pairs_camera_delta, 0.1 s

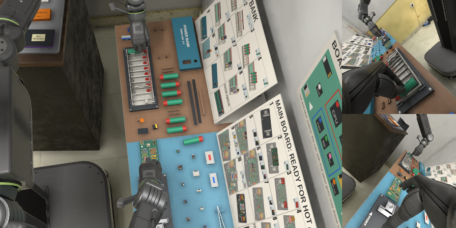R -73 197 1228, -1 40 92, -7 -91 40, 81, tips 13 -10 103, 18 89 104, 3 90 105, -11 90 102, -24 88 86. L -119 -232 1459, -1 41 91, -15 -90 40, 0, tips 13 -34 104, 14 -44 105, 5 -37 62, -9 -34 56, -18 -33 50. Base. Camera 2140, 1 -40 -92

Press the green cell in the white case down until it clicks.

R: position x=+0 y=+0 z=+0 index index_x=+0 index_y=+0 index_z=+0 | L: position x=+0 y=+5 z=+10 rotation rx=+0.1 ry=-0.1 rz=+0.0 thumb thumb_x=+1 thumb_y=-8 thumb_z=-3 index index_x=+2 index_y=+9 index_z=-3 middle middle_x=+0 middle_y=+0 middle_z=-3 ring ring_x=+0 ring_y=+0 ring_z=-3 little little_x=+1 little_y=+0 little_z=-2 | base forward=+0 left=+0 turn_left=+0.0
